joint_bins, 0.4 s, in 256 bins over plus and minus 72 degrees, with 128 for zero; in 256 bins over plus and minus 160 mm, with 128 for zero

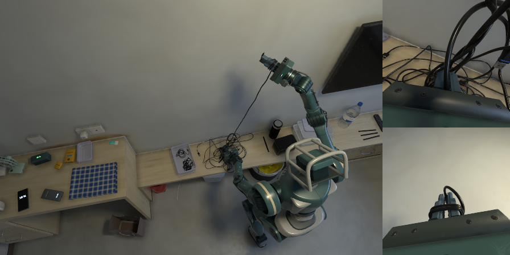R joints 132 -7 -33 41 41 -56 -59, 509 48 1144, 84 49 24, -12 -26 96, 9. L joints 36 3 -71 29 -61 -31 127, 627 121 82, 91 1 -41, 1 -100 0, 7. Torso joints 319. Base. Camera -151 631 1998, 48 -15 -86, -40 -91 -7

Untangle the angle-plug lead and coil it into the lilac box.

129 128 128 126 129 128 127 0 128 128 128 129 129 128 127 0 128 128 128 128
